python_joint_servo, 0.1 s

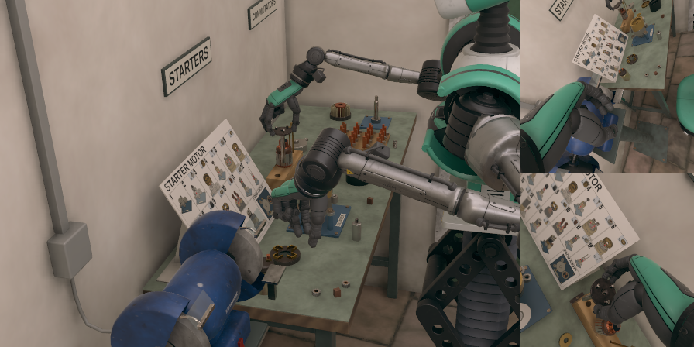R joints 32 53 -19 87 70 -69 -21, 539 -356 222, 0 0 -100, 87 50 0, 46, tips 15 15 124, 24 77 125, 6 77 125, -10 41 57, -22 41 52. L joints 102 120 -90 130 116 -72 -41, 274 370 343, 0 -1 -100, -64 77 -1, 24, tips 15 -27 124, 23 -67 125, 6 -66 125, -10 -41 66, -21 -39 60. Torso joints 394. Base. Camera 2 1356 956, 30 -85 -44, -95 -31 -5
right.servo_j([0.557, 0.920, -0.332, 1.520, 1.216, -1.208, -0.374])
right.gripper.move(0.046)
right.move_thumb(0.015, 0.015, 0.124)
right.move_index(0.024, 0.077, 0.125)
right.move_middle(0.006, 0.077, 0.125)
right.move_ring(-0.010, 0.041, 0.057)
right.move_little(-0.022, 0.041, 0.052)
left.servo_j([1.778, 2.099, -1.573, 2.271, 2.026, -1.259, -0.723])
left.gripper.move(0.024)
left.move_thumb(0.015, -0.027, 0.124)
left.move_index(0.023, -0.067, 0.125)
left.move_middle(0.006, -0.066, 0.125)
left.move_ring(-0.010, -0.041, 0.066)
left.move_little(-0.021, -0.039, 0.060)
torso.move(0.394)
base.move(0.000, 0.000, 0.000)

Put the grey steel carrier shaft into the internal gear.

right.servo_j([0.443, 1.001, -0.281, 1.761, 1.217, -1.219, -0.210])
right.gripper.move(0.032)
right.move_thumb(0.016, 0.038, 0.120)
right.move_index(0.023, 0.066, 0.123)
right.move_middle(0.006, 0.065, 0.122)
right.move_ring(-0.011, 0.041, 0.057)
right.move_little(-0.022, 0.042, 0.051)
left.servo_j([1.778, 2.099, -1.573, 2.271, 2.026, -1.258, -0.724])
left.gripper.move(0.025)
left.move_middle(0.006, -0.067, 0.125)
